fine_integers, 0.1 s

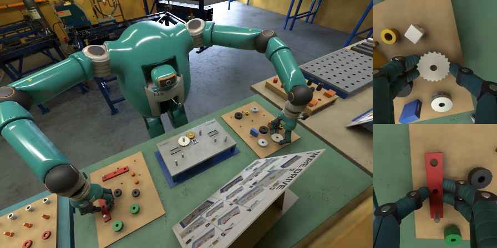R 476 -418 17, 0 0 -100, -10 99 0, 17, tips 0 -16 145, 12 18 146, -12 18 146. L 558 348 17, 0 0 -100, 93 -37 0, 43, tips 0 30 145, 12 -30 147, -12 -30 147. Base. Camera 809 -193 650, -62 26 -74, 46 89 -7
47593,-41813,1725,1613,-31328,-10,1691,0,-1613,14530,1151,1788,14649,-1151,1787,14649,55804,34753,1665,-26008,-17572,59,4316,0,2998,14544,1151,-3026,14660,-1152,-3030,14664,0,0,0

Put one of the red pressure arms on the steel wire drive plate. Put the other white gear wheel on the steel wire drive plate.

47643,-41807,1756,1582,-31322,-27,215,0,-350,14029,1151,775,14340,-1152,774,14340,55874,34726,1565,-26040,-17591,26,2843,0,2466,14442,1152,-2640,14646,-1151,-2646,14651,6,1,0
